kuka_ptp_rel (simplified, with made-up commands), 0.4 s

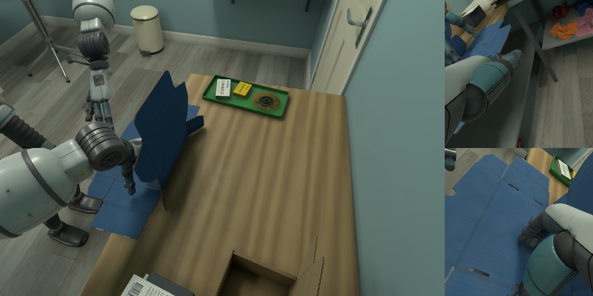R joints 70 41 -65 103 71 -64 -29, 641 -77 830, 4 -13 -99, 18 98 -12, 106, tips 21 -5 153, 30 120 154, 5 122 154. L joints 55 73 -79 135 39 -33 13, 383 165 790, 2 -5 -100, -50 87 -5, 35, tips 72 -128 92, 37 -177 119, 7 -189 126. Torso joints 496. Base. Camera 972 -471 1529, -14 61 -78, 97 23 0

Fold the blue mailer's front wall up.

R: PTP_REL {A1 -0.21, A2 -0.04, A3 -0.10, A4 -0.12, A5 -0.05, A6 0.14, A7 -0.06}
R: GRIP(109.5)
R: SET_index({index_x 0.0, index_y 0.0, index_z 1.0})
R: SET_middle({middle_x 1.0, middle_y -0.1, middle_z 0.9})
L: PTP_REL {A1 0.47, A2 -4.30, A3 -3.21, A4 -7.71, A5 -0.39, A6 4.50, A7 -1.89}
L: GRIP(35.4)
SET_torso({t1 1.4})
